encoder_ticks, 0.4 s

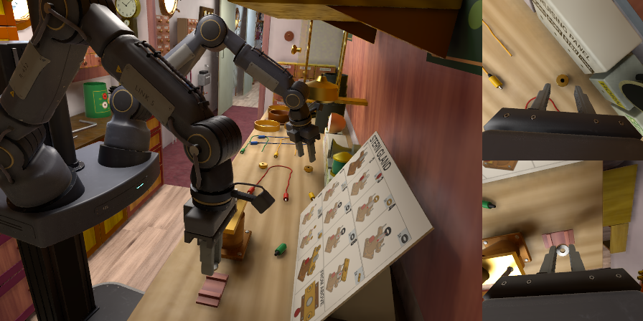R joints -23 47 -37 80 7 58 -11, 553 -221 72, 0 0 -100, 6 -100 0, 23. L joints 6 43 -10 74 -34 47 59, 605 401 64, 20 27 -94, 81 -59 0, 45. Torso joints 543. Base. Camera 750 -629 453, -32 87 -38, 93 36 4
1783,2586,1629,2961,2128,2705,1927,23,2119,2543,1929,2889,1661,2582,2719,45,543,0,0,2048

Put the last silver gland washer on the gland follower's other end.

1647,2540,1602,2949,2116,2806,2027,19,2119,2543,1929,2888,1661,2583,2719,45,543,0,0,2048
